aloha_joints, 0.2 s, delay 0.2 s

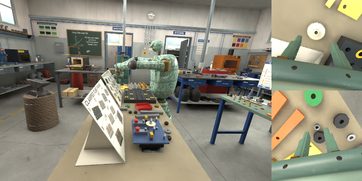R joints 109 47 -119 89 -106 82 -135, 533 -305 903, 0 0 -100, -50 -87 0, 32. L joints 99 6 -101 69 123 -97 8, 546 13 921, 0 2 -100, -99 -11 0, 68. Torso joints 302. Base. Camera 460 1462 1264, -9 -96 -27, -100 7 5
[1.726, 0.109, -1.758, 1.197, 2.154, -1.695, 0.140, 0.62, 1.911, 0.822, -2.078, 1.562, -1.841, 1.429, -2.348, 0.29, 0.302, 0.000, 0.000, 0.000]

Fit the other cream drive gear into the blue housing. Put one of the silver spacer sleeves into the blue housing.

[1.702, 0.086, -1.784, 1.157, 2.125, -1.653, 0.245, 0.62, 1.911, 0.822, -2.078, 1.564, -1.843, 1.428, -2.346, 0.29, 0.302, 0.000, 0.000, 0.000]
